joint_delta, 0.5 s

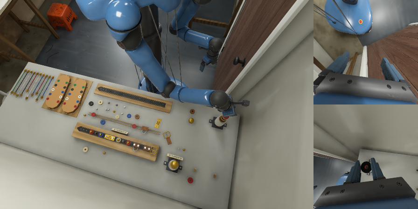R joints -20 30 105 20 -104 154, 589 46 1061, 32 47 -82, 83 -56 0, 32. L joints 8 -30 142 0 -112 -8, 237 238 875, 0 0 -100, 0 100 0, 94. Torso joints 682. Base. Camera 607 -420 1953, -30 18 -94, 59 80 -4

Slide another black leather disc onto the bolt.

R502492501501509498491 L499500500500500501500 B500500500
